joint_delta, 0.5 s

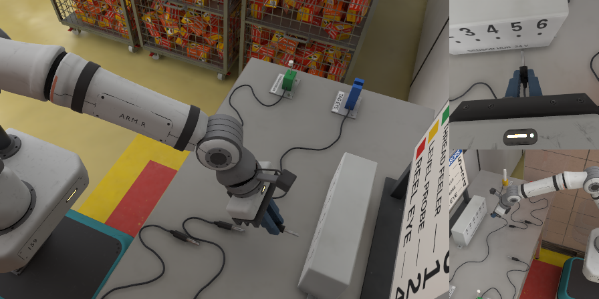R joints -14 27 87 -13 37 24, 726 140 84, 51 -1 -86, -2 -100 0, 13. Torso joints 343. Base. Camera 755 -172 709, -24 56 -80, 92 40 0

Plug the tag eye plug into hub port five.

R502536441508522489487 B500500500
